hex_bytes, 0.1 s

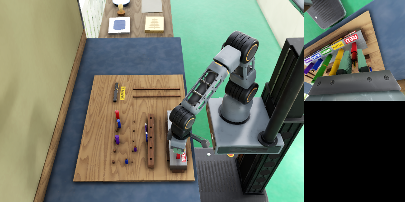R 99 965 643, 0 100 0, -29 0 -96, 19. Base. Camera 1088, -1 73 68, 100 1 0

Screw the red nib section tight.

800800800801801690E81800800800
